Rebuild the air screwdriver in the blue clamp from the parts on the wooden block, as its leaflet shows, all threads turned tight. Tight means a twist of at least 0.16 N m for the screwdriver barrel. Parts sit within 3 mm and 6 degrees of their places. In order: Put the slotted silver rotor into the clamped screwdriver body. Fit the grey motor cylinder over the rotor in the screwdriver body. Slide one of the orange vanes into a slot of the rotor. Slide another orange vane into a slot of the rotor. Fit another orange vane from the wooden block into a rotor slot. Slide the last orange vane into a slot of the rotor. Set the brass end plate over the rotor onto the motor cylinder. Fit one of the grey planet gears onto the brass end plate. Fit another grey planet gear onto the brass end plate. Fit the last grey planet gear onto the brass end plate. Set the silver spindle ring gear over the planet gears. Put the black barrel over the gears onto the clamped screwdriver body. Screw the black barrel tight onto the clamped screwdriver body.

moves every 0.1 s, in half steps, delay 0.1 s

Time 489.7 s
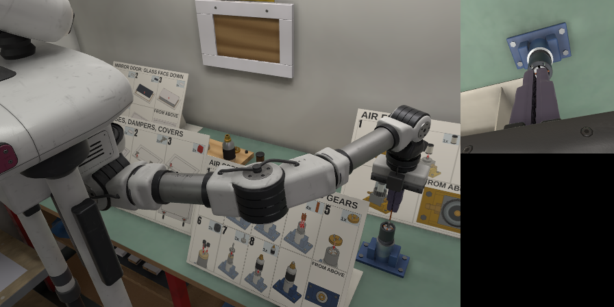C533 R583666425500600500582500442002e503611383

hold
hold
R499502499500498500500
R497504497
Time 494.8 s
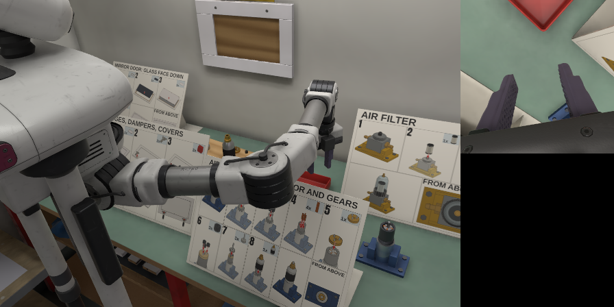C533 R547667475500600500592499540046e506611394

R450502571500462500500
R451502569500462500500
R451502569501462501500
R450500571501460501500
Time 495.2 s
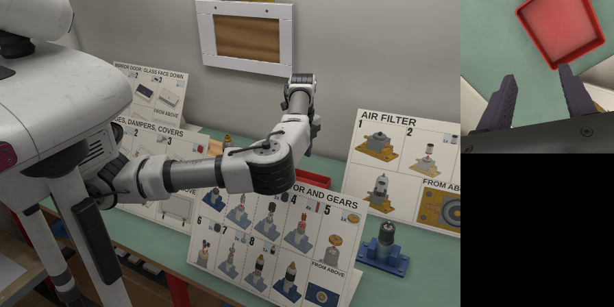C533 R537667490500600500577500564046e509611404

R450500571500460500500
R451500572500462500500
R452502571500462500500
R451502569501462501500
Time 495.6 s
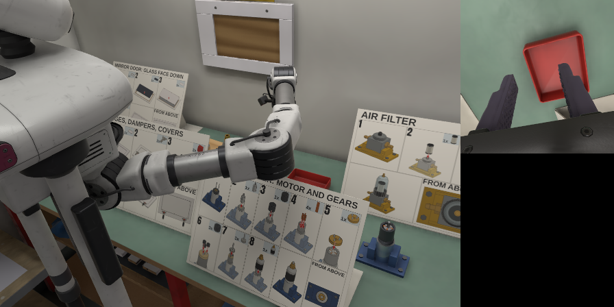C533 R526667505500600500556500583046e510611416

R451502569500462500500
R450502571501462499500
R451502572501460499500
R452502571501462501500
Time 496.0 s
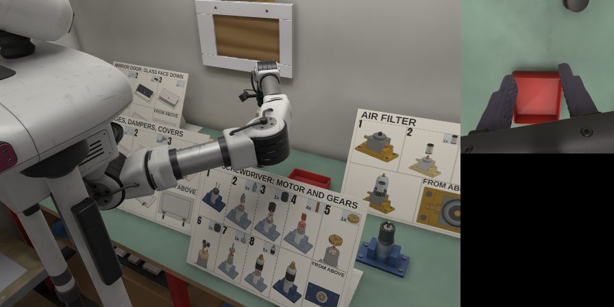C533 R516667520500600500531500595046e509612430

R451502572500462500500
R450502571500462500500
R450502571500460500500
R451506569501462501500
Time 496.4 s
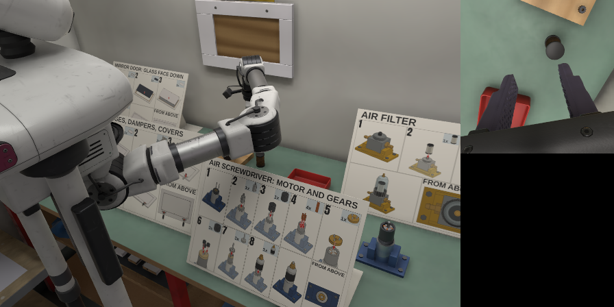C533 R505668535500600499503501600046e506612445

R451514569503462500500
R454524566501462499500
R458538562500462500500
R462550555500462500500
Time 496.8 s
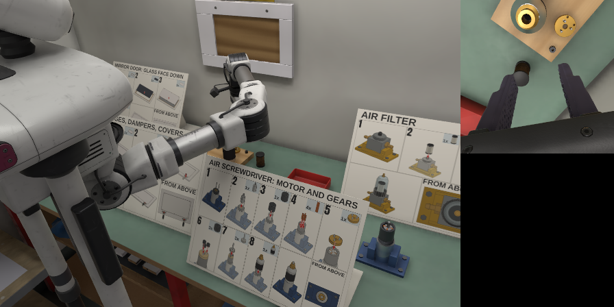C533 R495671549500600500475500597046e500614459

R471552542500466500500
R480544530501474499500
R491524516501486499500
R495508506
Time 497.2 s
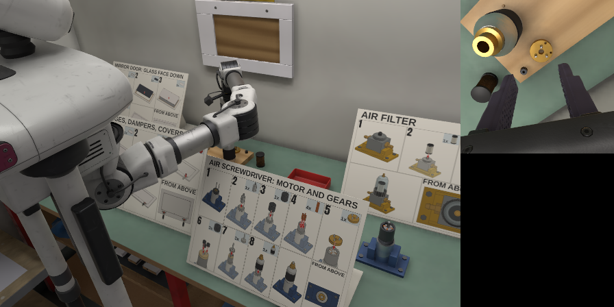C533 R489681558500600499453501588046e495620468

R499500501
hold
hold
Re499474499
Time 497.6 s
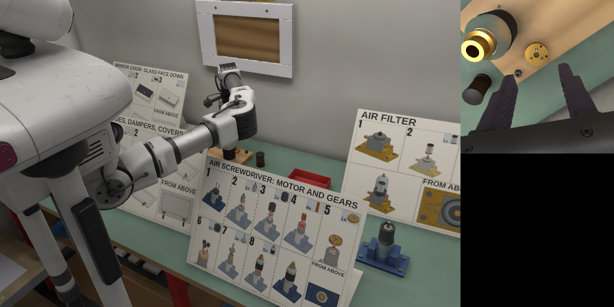C533 R488682559500600500451501587046e494620469

Re494444500
Re489434506
R501498499e483430509
Re479432510
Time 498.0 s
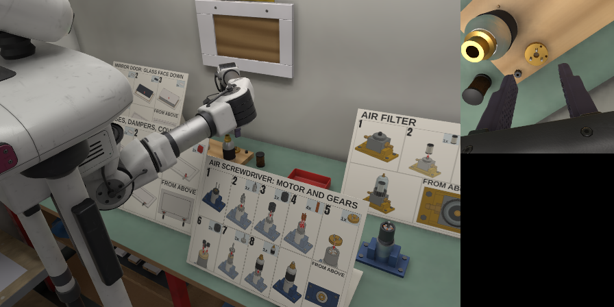C533 R488682559501600500451501587046e493611470

R501500499e475436512
Re469440515
R501500499e467444518
Re464448518
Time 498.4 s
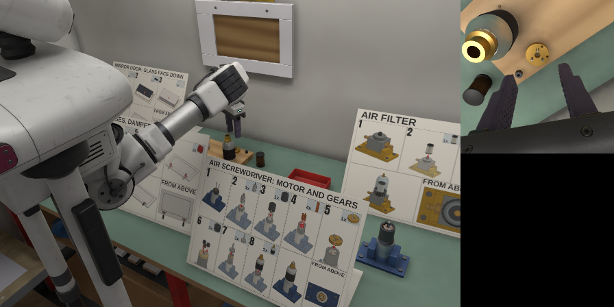C533 R488682559501600500451500587046e488598472

Re460452520
Re458456521
R501498501e457462522
R503498500e464472518
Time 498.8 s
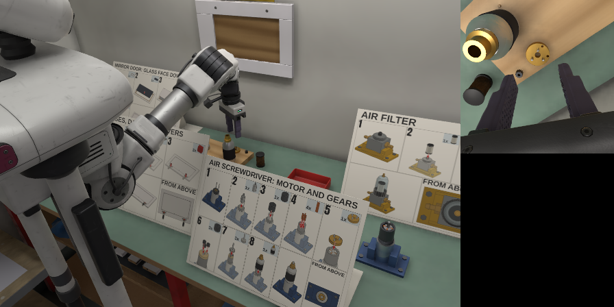C533 R488682559500600500450500587046e480588476

Re480486509
hold
hold
hold
R500522500
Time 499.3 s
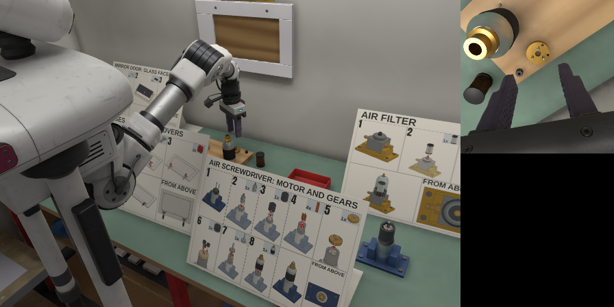C533 R488682559500600500450500587046e475584479

R499546501e520536502
R497564500e530552501
R500566500e531556499
R500560500e525552499
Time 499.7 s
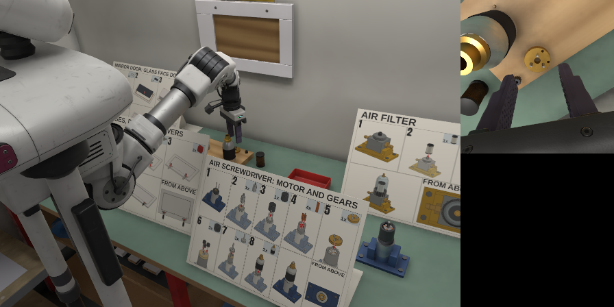C533 R488690559500600500450501587046e478590479

R499548501e520546499
R499530501e514532497
R500514500e511518494
hold
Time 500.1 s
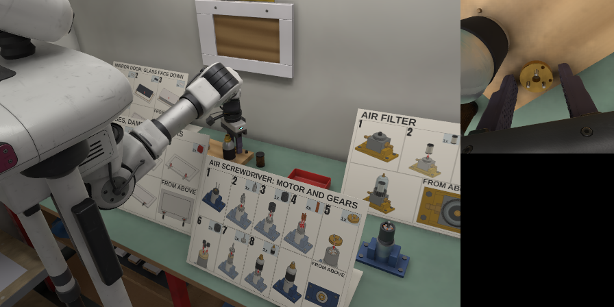C533 R488700559500600500450501587046e482600479

hold
hold
R500500500500500500479
hold
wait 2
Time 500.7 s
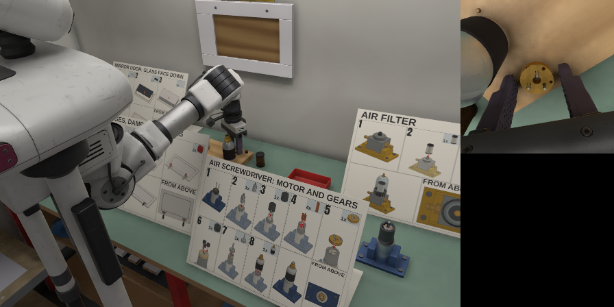C533 R488700559500600500450500587046e483601479

hold
hold
hold
hold
R501478499500504500500e507494490
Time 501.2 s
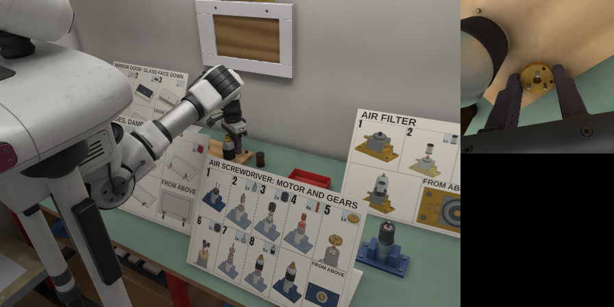C533 R488700559500600500450500587034e483601479

R504456496500508500500e515488478
R519432482501514501500e530484460
R536422468500518500500e542486441
R553418456500522500500e545484432
